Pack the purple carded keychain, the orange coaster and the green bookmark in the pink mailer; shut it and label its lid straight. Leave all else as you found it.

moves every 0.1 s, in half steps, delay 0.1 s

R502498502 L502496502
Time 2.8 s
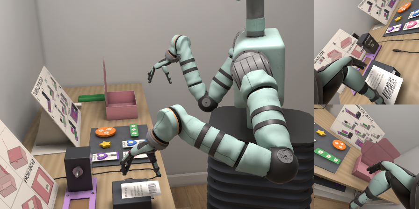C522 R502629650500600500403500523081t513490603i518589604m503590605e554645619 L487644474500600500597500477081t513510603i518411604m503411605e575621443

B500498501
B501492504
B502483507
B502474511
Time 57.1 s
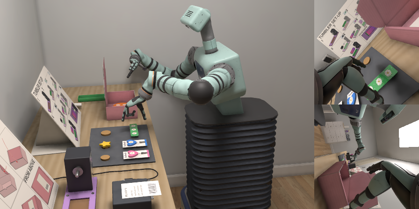C522 R460641731458560432529438427081t513490603i518589604m503590605e527667795 L471661613500600501599500513055t513507604i513415605m505463562e539611554

L502532500t500486488i500512487
L500532500498502500500t501490495i500501501
L502530500t500492498i500505500m500500498
L502526500500500500500t500499496i500502496m501500500
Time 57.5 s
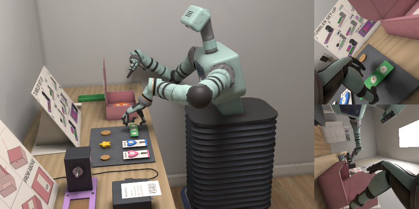C522 R460641731458560432529438427081t513490603i518589604m503590605e527667795 L471669612500600500599500512033t513492596i513428597m505463562e538615554

L502522500t500500499i501501499
L502518500t500495498i501504500m500500498
L502514500t500502498i500499497m500500501
L502510500t500501500i500500499m500500501
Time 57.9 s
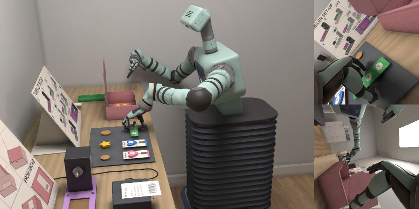C522 R460641731458560432529438427081t513490603i518589604m503590605e527667795 L471674612500600500599500512027t513488594i514433595m505463561e538618555

L502506502t500496499i500504498m500500499
L502502500t500489498i501510497m500500497
Li501510496
L502498500t499506498i499494499m500500502
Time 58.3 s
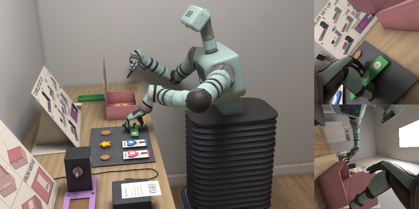C522 R460641731458560432529438427081t513490603i518589604m503590605e527667795 L471676612500600500599500512019t513483592i514439591m506463560e537619555

Lt499510499i499490501
Lt499510499i499490501
Lt500504500i499496500
Lt501495500i500505500
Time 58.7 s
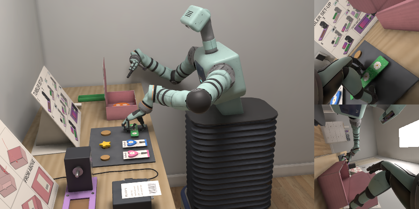C522 R460641731458560432529438427081t513490603i518589604m503590605e527667795 L471676613500600500599500512033t512492591i513429591m506464562e537619555

hold
hold
Li500505500
Lt501496500i501505500
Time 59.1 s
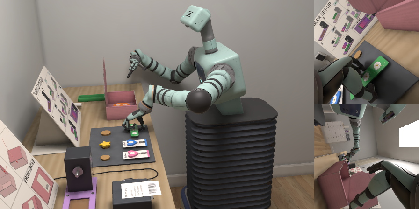C522 R460641731458560432529438427081t513490603i518589604m503590605e527667795 L471676613500600500599500512025t513487591i513435592m506463562e537619555

Li501505500
Li500505500
Lt500500499i500501500
Li500502499m500500499
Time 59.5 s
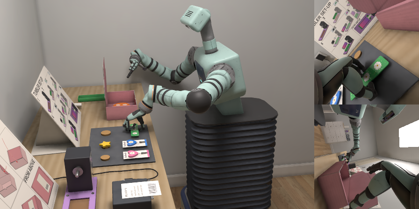C522 R460641731458560432529438427081t513490603i518589604m503590605e527667795 L471676613500600500599500512020t514484591i514440592m505463562e537619555

Lt499498499i500503498m500500497
hold
Lt500496499i501504499m500500497
Li501505499m500500497
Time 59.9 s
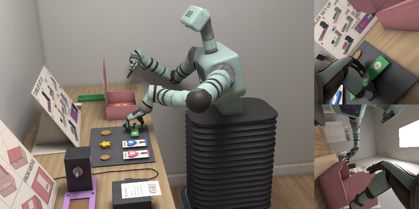C522 R460641731458560432529438427081t513490603i518589604m503590605e527667795 L471676613500600500599500512019t513484591i514441591m506463560e537619555

hold
Lm500500497
L502492500
L502482500
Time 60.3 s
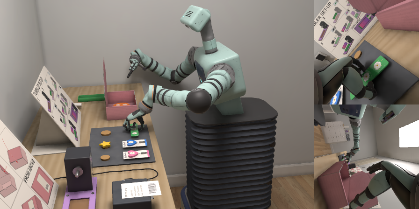C522 R460641731458560432529438427081t513490603i518589604m503590605e527667795 L471676613500600500599500512018t514483590i514441591m506463556e537619555

L502476500
L502472500m500499499
L502472500
L502476500
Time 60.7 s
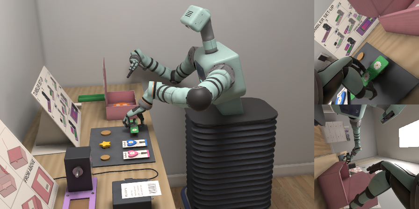C522 R460641731458560432529438427081t513490603i518589604m503590605e527667795 L471671613500600500599500512018t514482590i514440591m506463555e538617554

L502482500
L502490500
hold
L502496500
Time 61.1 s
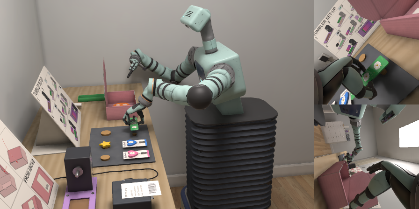C522 R460641731458560432529438427081t513490603i518589604m503590605e527667795 L471669612500600500599500512018t514482590i514440591m506462554e538615554

hold
L502488500
L502470500
L502450504
L501432510
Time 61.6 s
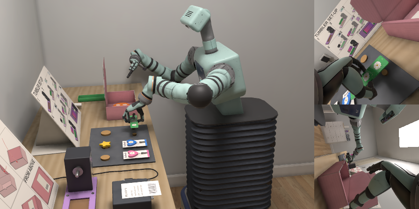C522 R460641731458560432529438427081t513490603i518589604m503590605e527667795 L471664613500600500599500512018t514482590i514440591m506462554e538614554

L499424524
L499424546
L496440568
L491464587
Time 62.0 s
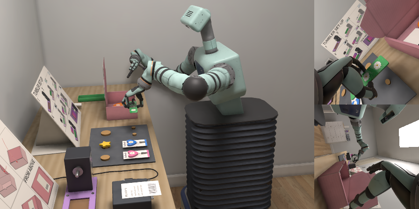C522 R460641731458560432529438427081t513490603i518589604m503590605e527667795 L471649620500600500599500512018t514482590i514440591m506462554e534608557

L483482597
L479492599
L475496596
L471498594
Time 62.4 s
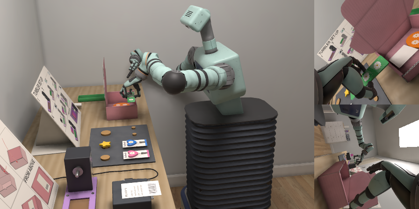C522 R460641731458560432529438427081t513490603i518589604m503590605e527667795 L466646641501600500599500512018t514482590i514440591m506462554e516606571

L467500594
L467502592
L467504592
L465504590
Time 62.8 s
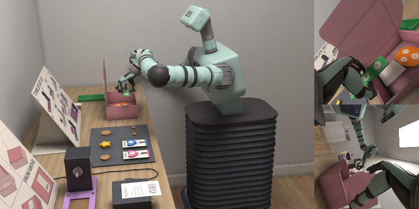C522 R460641731458560432529438427081t513490603i518589604m503590605e527667795 L459647662501600499599499513018t514482590i514440591m506462554e502605590

L467516586
L470536578
L477558557
L488578531
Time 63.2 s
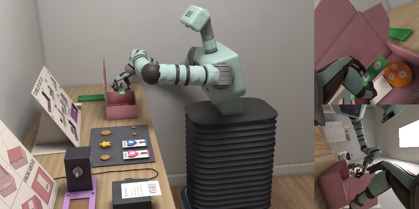C522 R460641732458560432529438427081t513490603i518589604m503590605e527667795 L452653681501600499599499512018t514482590i514440591m506462554e494608609

L497584510
L500576502
L502558498
L504540498
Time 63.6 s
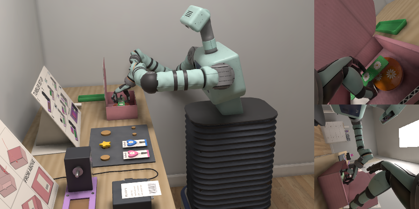C522 R460641731458560432529438427081t513490603i518589604m503590605e527667795 L450670684501600500599500512018t514482590i514440591m506462554e493619614

L504524496
L502508496
L502500498
hold
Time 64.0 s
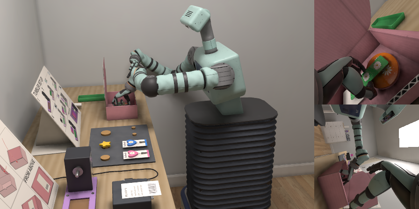C522 R460641731458560432529438427081t513490603i518589604m503590605e527667795 L450675683500600500599500512018t514482590i514440591m506462554e493623614

hold
Lt500499500i500503499
Lt499500500i500501500
Lt500501500i500499500
Lt500502500i500498500
Lt500503500i500498500
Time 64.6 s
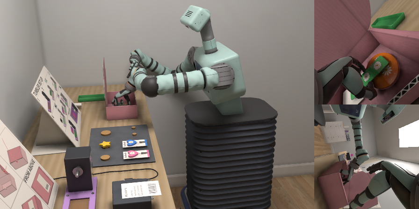C522 R460641731458560432529438427081t513490603i518589604m503590605e527667795 L450675683500600500599500512020t514483591i514439592m506462554e493623614

Lt500503500i500498500
Lt498506500i499493500m500501503
Lt498504500m500500505
Lt499503500m500501506
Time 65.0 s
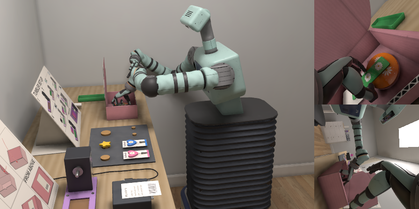C522 R460641731458560432529438427081t513490603i518589604m503590605e527667795 L450675683500600500599500512026t513487591i514436592m506463555e493623614

hold
L502494498t501500500m500500503
L502492498
L506482498502500502500
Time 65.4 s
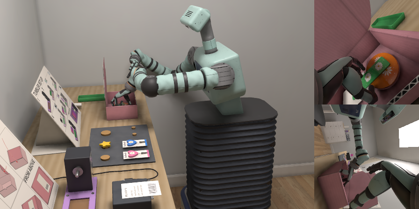C522 R460641731458560432529438427081t513490603i518589604m503590605e527667795 L450675683500600500599500512030t512490591i513431592m506464561e493623614

L510466495504500504500
L512448491504500506500
L513432487507500510500
L515422487509500512500
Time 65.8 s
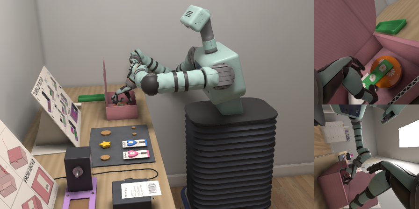C522 R460641731458560432529438427081t513490603i518589604m503590605e527667795 L452668683497600502599502512030t513490591i513431592m506463562e493619611

L515418487509500512500
L515422489507500510500
L513432489506500508500
L512444491506500508500
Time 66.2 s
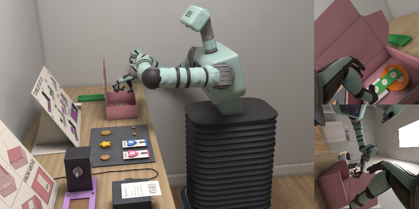C522 R460641731458560432529438427081t513490603i518589604m503590605e527667795 L454652680489599509599510512030t513490591i513431592m506463562e495610605

L510458493504502506500
L506472494
hold
hold
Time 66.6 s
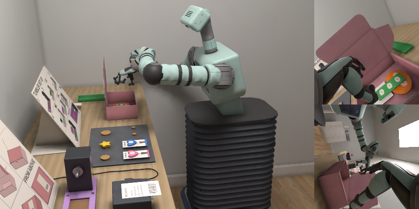C522 R460641731458560432529438427081t513490603i518589604m503590605e527667795 L456643679485598512598514512030t513490591i513431592m506463562e496606602

hold
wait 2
Lt500501503i500498504m500500504
Lt501507509i501491510m499499518
Lt501514512i503484512m498481535
